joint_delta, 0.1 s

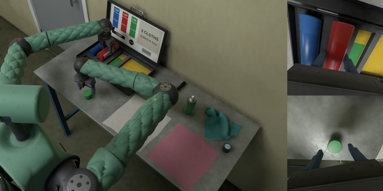R joints 89 -1 -100 102 87 -80 89, 544 294 64, -1 0 -100, 25 -97 -1, 80. L joints 70 53 -70 86 77 -92 30, 867 444 60, 0 0 -100, 0 -100 0, 51. Torso joints 664. Base. Camera -34 -569 1317, 49 37 -79, 64 -77 3

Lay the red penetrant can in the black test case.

R491499492496490506499500 L496499500499497504500492 B500500500
